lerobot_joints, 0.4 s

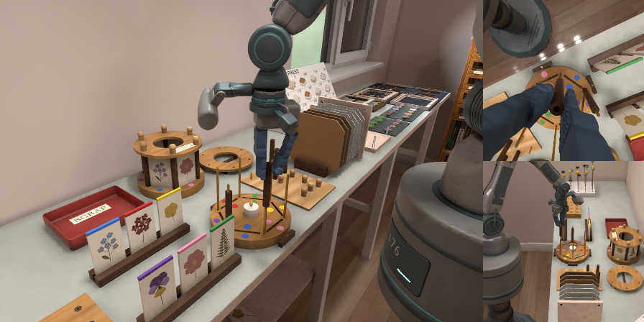R joints 14 19 125 -1 36 72, 441 -101 192, 0 -1 -100, 100 9 0, 15. Torso joints 225. Base. Camera 530 488 496, -6 -90 -43, -100 6 2
{"j1.pos": 13.6, "j2.pos": 19.0, "j3.pos": 125.2, "j4.pos": -0.6, "j5.pos": 35.7, "j6.pos": 71.5, "grip.pos": 16, "t1.pos": 224.8, "forward.pos": 0.0, "left.pos": 0.0, "turn_left.pos": 0.0}

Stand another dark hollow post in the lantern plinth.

{"j1.pos": 13.5, "j2.pos": 27.5, "j3.pos": 127.2, "j4.pos": -0.8, "j5.pos": 24.9, "j6.pos": 71.8, "grip.pos": 0, "t1.pos": 224.7, "forward.pos": 0.0, "left.pos": 0.0, "turn_left.pos": 0.0}
